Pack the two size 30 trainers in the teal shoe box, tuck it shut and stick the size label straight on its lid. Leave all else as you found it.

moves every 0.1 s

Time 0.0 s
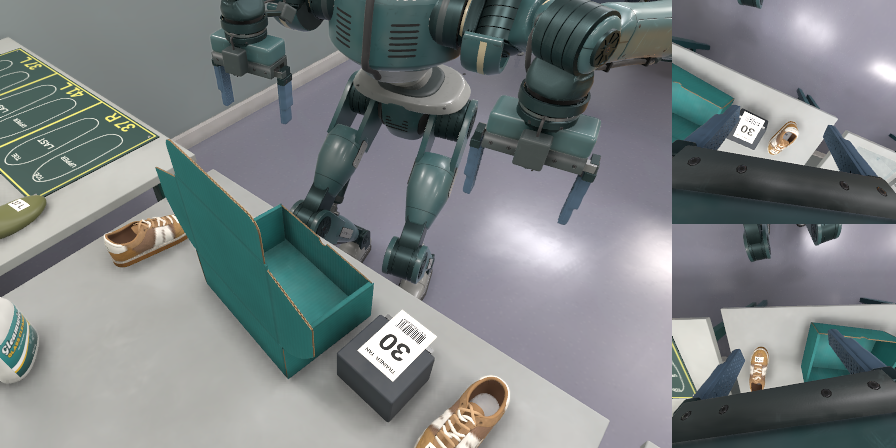C545 R466611427500600500588500453110e414569481 L555605361500600500588500452110e615565404

hold
R500498500 L500498500
R500492500e500491500 L500491500e500491500
R500483500e500483500 L500483500e500482500
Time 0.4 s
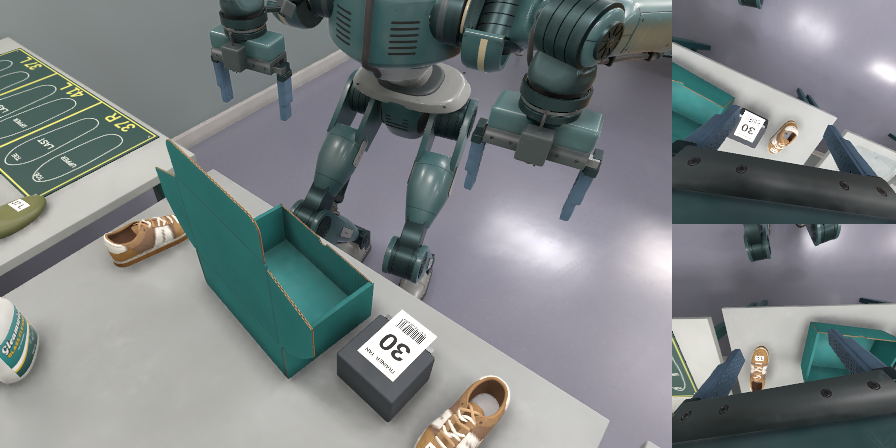C545 R466608427500600500588500453110e414567481 L555602361500600500588500452110e615564404

R500477500e500478500 L500477500e500479500
R500474500e501477500 L500474500e499478500
R500477500e500479500 L500477500e499479500
R500480500e500480500 L500480500e500480500
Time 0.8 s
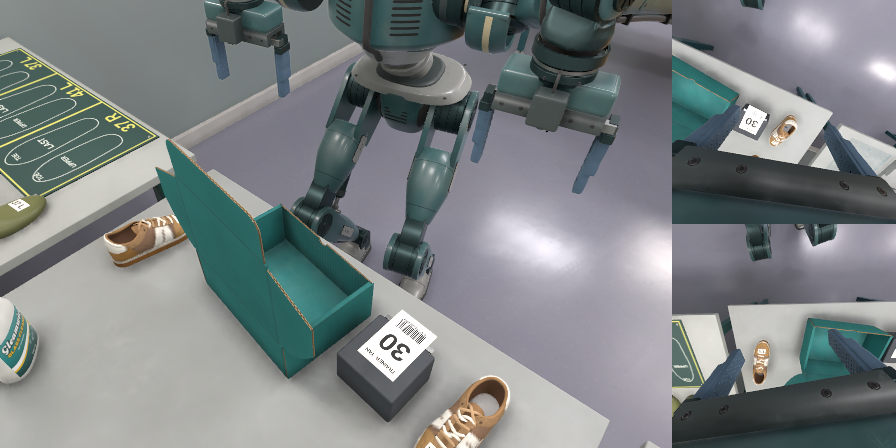C545 R466598427500600500588500453110e415557481 L555592361500600500588500452110e615554404

R500481500e500480500 L500482500e500480500
R500481500e500480500 L500482500e500480500
R500482500e500481500 L500482500e500481500
R500486500e499483500 L500485500e501483500
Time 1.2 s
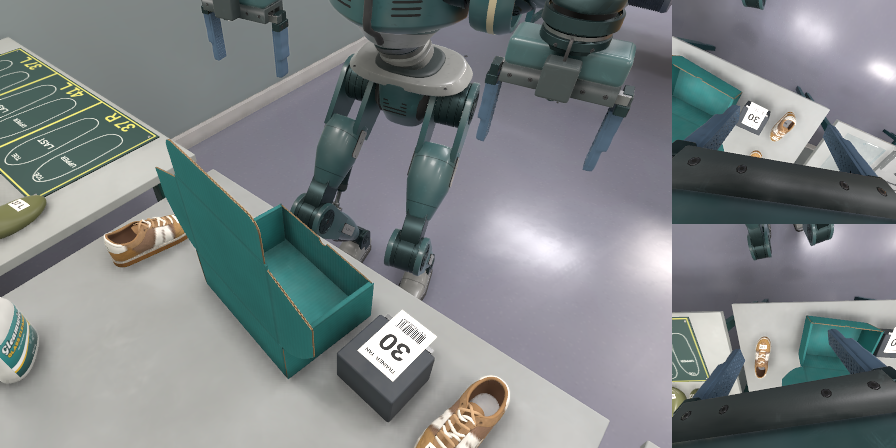C545 R466589427500600500588500453110e415548481 L555583361500600500588500452110e615545404

R500493500e499490500 L500492500e501489500
hold
hold
R500499500
